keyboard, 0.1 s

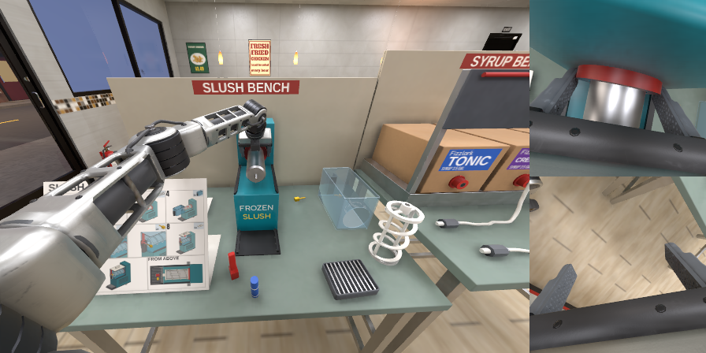R 469 218 -40, 7 94 33, 47 -32 82, 110. L -36 271 664, -2 84 54, 100 0 5, 92. Base. Head 27 30. Camera 505, 0 49 87, 100 0 0

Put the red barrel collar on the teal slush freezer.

R> a2 w9 q2 l2 x5 L> f2 z18
